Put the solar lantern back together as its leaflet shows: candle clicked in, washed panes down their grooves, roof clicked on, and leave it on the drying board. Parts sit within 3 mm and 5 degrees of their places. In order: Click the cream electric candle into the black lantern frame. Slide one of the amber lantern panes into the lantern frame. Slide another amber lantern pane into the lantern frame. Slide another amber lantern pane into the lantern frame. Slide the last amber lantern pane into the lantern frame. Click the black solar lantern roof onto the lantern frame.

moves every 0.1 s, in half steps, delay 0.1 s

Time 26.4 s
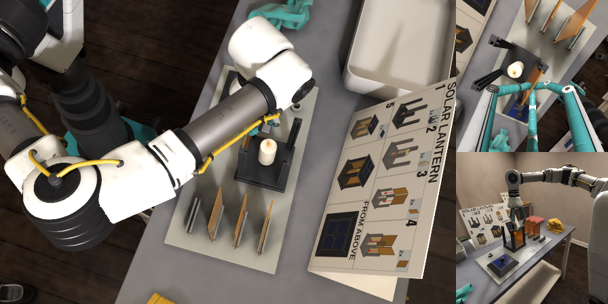C567 R515717357498600500403498526000t500493699i505504698m497503699e455639293

R499494504t500505498i493496497m507496497
R499482504t500499500i501500500m499500500
R498466499t500499500i501501500m499501500
R493438486t500499500i501501500m499501500
R484422465t500498500i502501500m498501500
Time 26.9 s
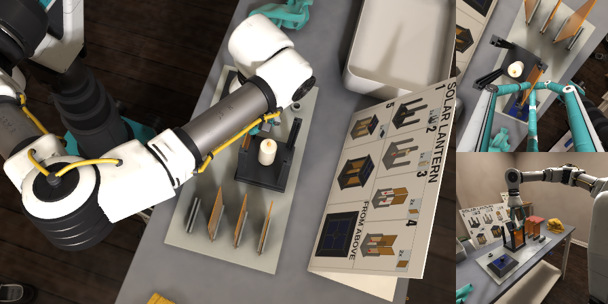C567 R515715357498600500403498526003t500491699i506505698m495505699e455639293

R467436426t500495500i504502500m495502500
R454464393t500489501i510505501m488505500
R444488370501500498500i510505501m489505500
R442496365t500494500e393520427
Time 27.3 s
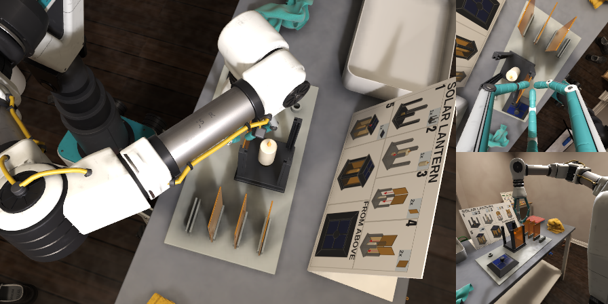C567 R511705347499600500403499526014t500485699i510507699m490507699e446636287

R445504374t500498500e396520437
R451512390t500499500i502500500
R464530419i501500500m499500500
R476542447
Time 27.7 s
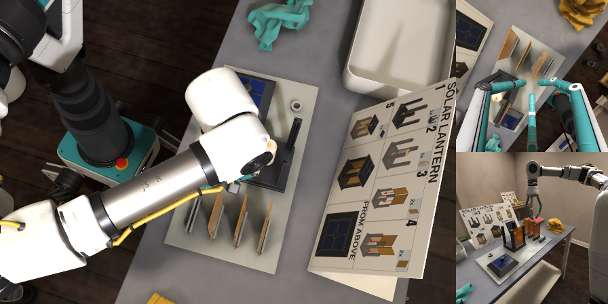C567 R501705324500600500403500526029t500479699i518511699m482511699e428639275

R487542473498498499500
R494532489
hold
hold
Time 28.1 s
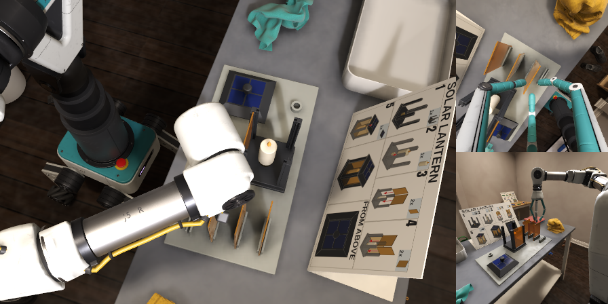C567 R498711317500600500403500525030t500479700i518511699m481511699e422644272

R499500504
hold
hold
R499510502t500505500i496498500m504498500
R499522502
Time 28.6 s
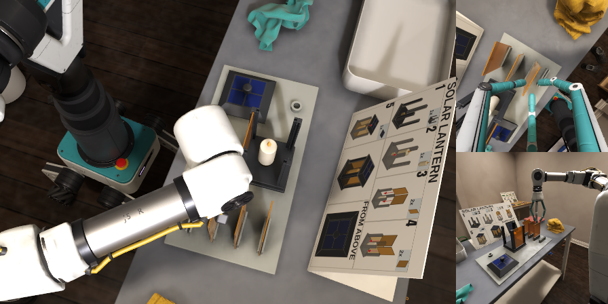C567 R498713316500600500403500525030t500479700i518511699m481511699e422644272

R499536502t500505500i496498500m504498500
R499540502t500505500i496497500m504498500
R499534502t500505500i496497500m504498500
R499524502t500505500i496497500m504498500
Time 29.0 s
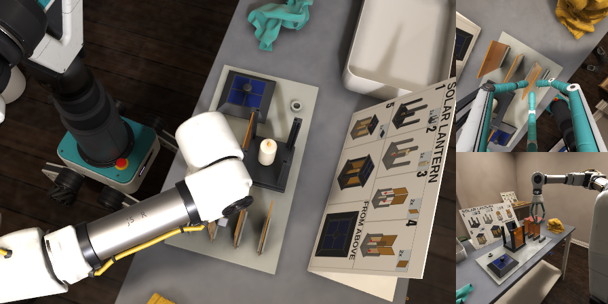C567 R498719316500600500403500525019t500485700i514508699m486508699e422646271

R499510502500500500500t500505500i496498500m504498500
R499504504t500505500i496498500m504497500
Rt500505500i496498500m504497500
Rt500500499i499500500m504497500
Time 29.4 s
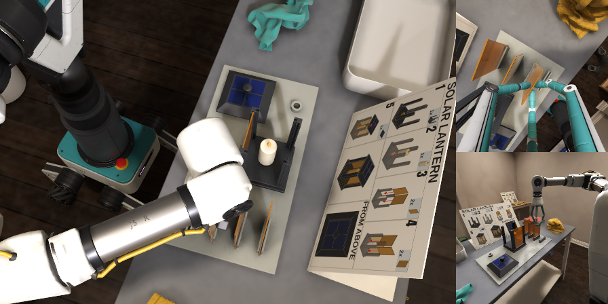C567 R498722316500600500403500525008t500491700i510505700m490506699e422648271

Rt500499500m505497500
hold
Rt500502499i498498499m502498499
Rt500509497i489493496m509494495
Rt500516493i481488491m518489490
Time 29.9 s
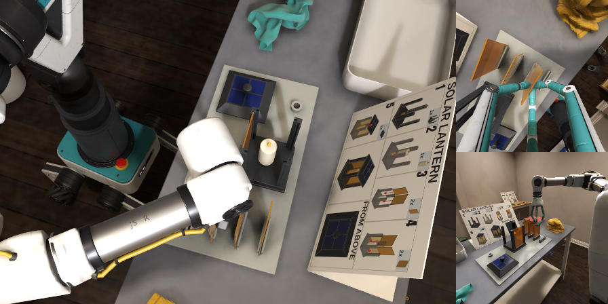C567 R498722316500600500403500525005t500490700i508505700m495504700e422648271

Rt500520492i477486489m523486488
R499488502i479487489
R499474502i478487489
R499444502
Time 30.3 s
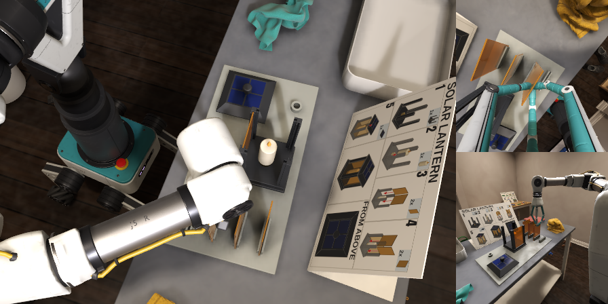C567 R498722316500600500403500525000t500493699i504503698m496503699e422648271

R499410504e493464506
R500378504
R501358507
R508356512
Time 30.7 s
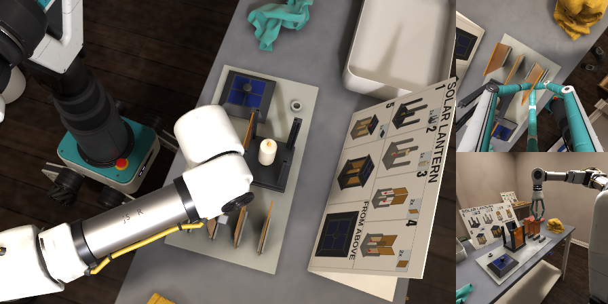C567 R498709316500600500403500525000t500493699i504503698m496503699e422642272

R514364519
R522382526499488502500e529446531
R526406532499466502500e537458532
R532430534499442502500e543470532
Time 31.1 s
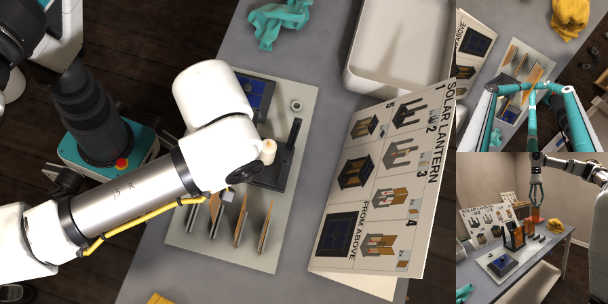C567 R501686318500600500403500523000t500493699i504503698m496503699e425633276

R536452538499424502500e550486531
R539468542499416502500e550490531
R542482547500410500500e550494531
R543490548500410500500e544484535
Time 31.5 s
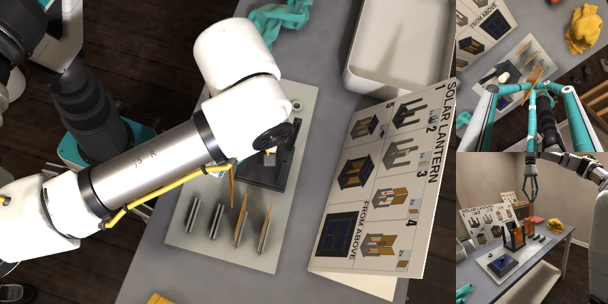C567 R507676324499600500401499484000t500493699i504503698m496503699e434628282

R545496548500408500500e544488535
R545498548500408500500e546492536
R545498550500408500500e549502535
R543502548500410500500e549506535
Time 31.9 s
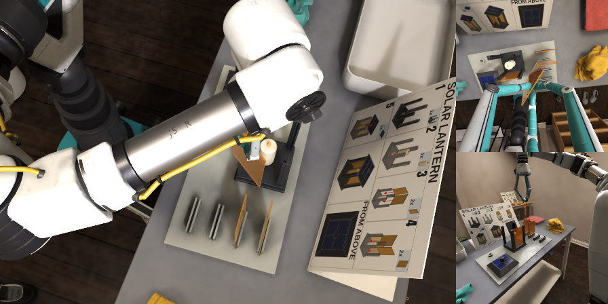C567 R515676332498600499424498435000t500493699i504503698m496503699e442626289

R542508547500414500500
R536512538498430499500
R524516527498456499500
R510514517501478498500
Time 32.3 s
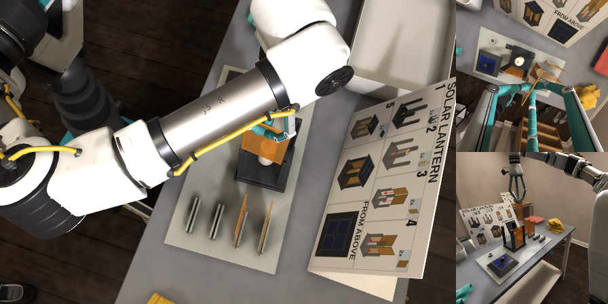C567 R521677339498600498461498408000t500493699i504503698m496503699e450627295

R503506508501492498500
hold
R499498504
hold
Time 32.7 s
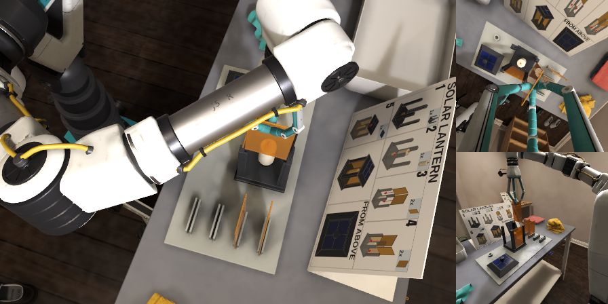C567 R524679341499600498475498403000t500493699i504503698m496503699e452628296

hold
hold
R499502504
R499508504498500499500
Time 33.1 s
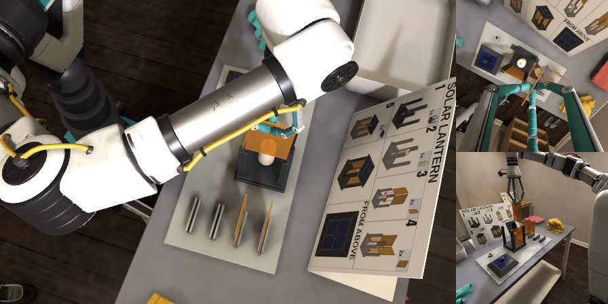C567 R524679341499600498475498403000t500493699i504503698m496503699e452628296

R497512503
R497510503
R497508503
R499506502
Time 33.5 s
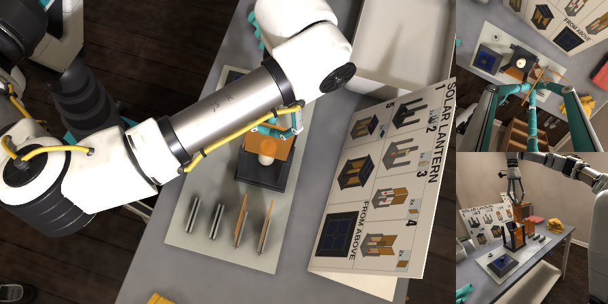C567 R524681341500600497475497403000t500493699i504503698m496503699e452629295

R499506502
R499506504
R499506504
R499504504
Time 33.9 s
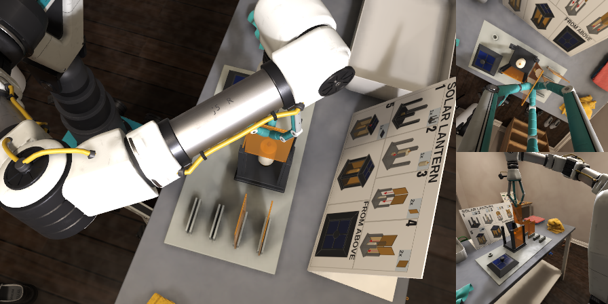C567 R524683341500600497475497403000t500493699i504503698m496503699e452630295

hold
hold
hold
R499508504
R499524504
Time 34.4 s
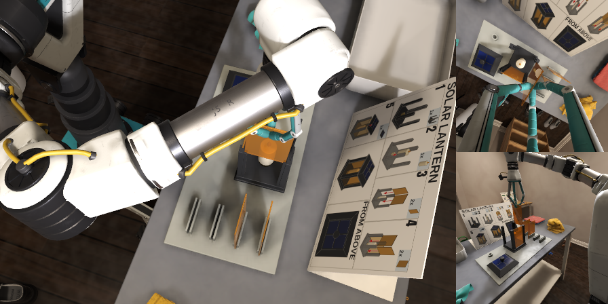C567 R524684341500600497475497403000t500493699i504503698m496503699e452630295

R497554501
R497578501
R497594501
R499598504
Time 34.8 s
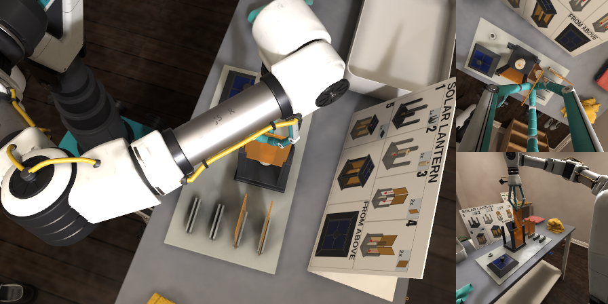C567 R524692341499600497475497403000t500493699i504503698m496503699e452634293

R499594504e502540486
R499586504
R497570501
R497554503
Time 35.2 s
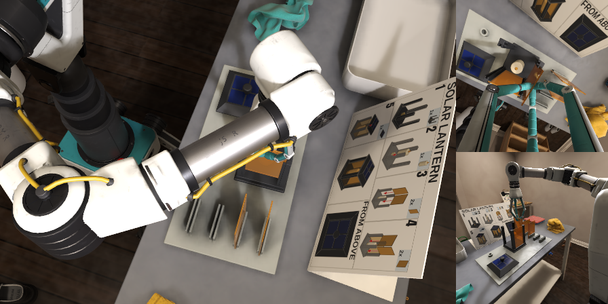C567 R524708341499600497475497403000t500493699i504503698m496503699e453641291

R499538502
R499522502
R499510502
hold
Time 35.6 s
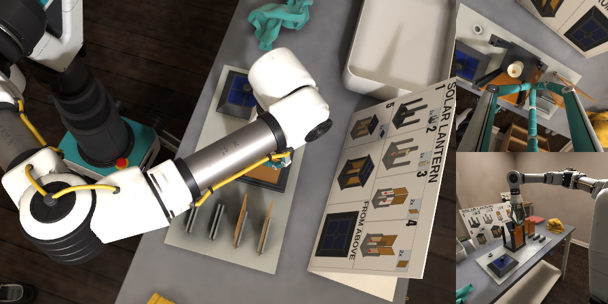C567 R524716341500600497475497403000t500493699i504503698m496503699e453645290

Ri479487489
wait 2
Rt500509497i489493495m511493495
R499494504t500501500i500500501m500500501
R499480504t500499500i501500500m499500500
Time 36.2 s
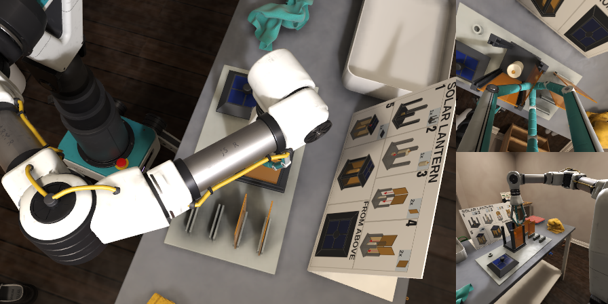C567 R524717341500600497475497403000t500492699i505503699m496504699e453645289

R497462501498502499500t500499500i501501500m499501500
R494442493501514498500t500498499i501501499m499501499
R489430480501532498500t500498499i502501499m498501499
R483442463501556498500t500491500i508504500m491504500
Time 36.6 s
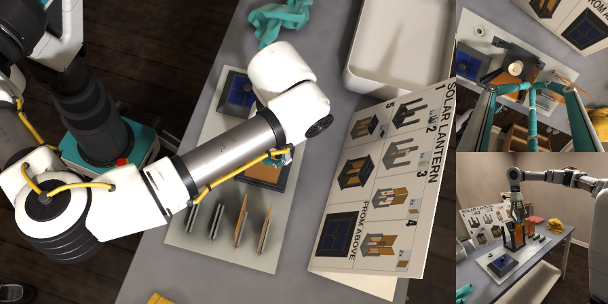C567 R523712341500600497473497404004t500490699i506505699m494505699e452643290

R477464450500576500500t500489501i511505501m488506501
R474482442500590500500t500492501e457488472
R471492439500596500500
R470496436500596500500i502501500
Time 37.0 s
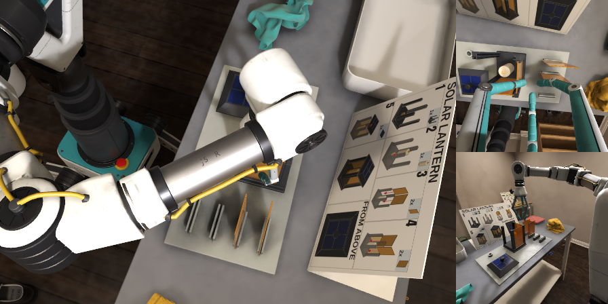C567 R520705331499600498432498427027t500479699i517510699m483511700e446639286

R469498438501596498500m499500500
R471506439501596498500
R472512441501596498500
R477528450500592500500
